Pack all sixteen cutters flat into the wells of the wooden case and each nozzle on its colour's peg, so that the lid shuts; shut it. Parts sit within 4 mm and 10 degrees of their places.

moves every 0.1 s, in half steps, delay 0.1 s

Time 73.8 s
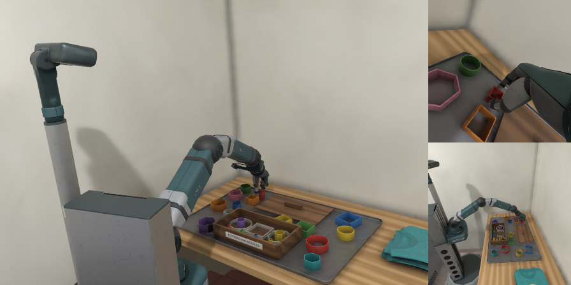C517 R534688665494600504557500582016t515524625i515567625m507544567e485602565

R497502502490470480500
R496502500491470479500
R496502500491470479500
R496502500493470478500
R496498500494472480500
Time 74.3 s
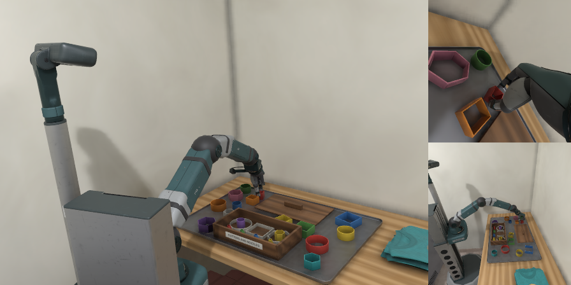C517 R534688665512599496531500595016t515524625i515567625m507544567e483603566

R497478499497482488500
R500458496
R499442472501504502500
R495440444500508504500
R493448422502512506500
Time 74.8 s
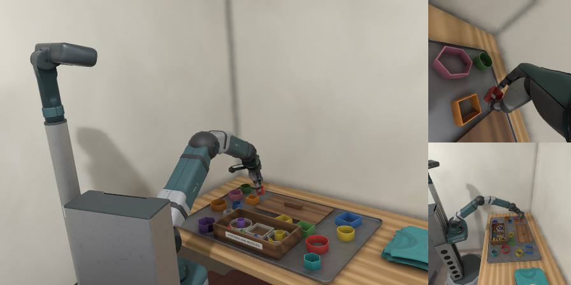C517 R534681663522597496520500598016t515524625i515567625m507544567e482597563

R493460407502516506500
R493472400501516509500
R491478397501518509500
R492484396501518509500
R492486396502518506500
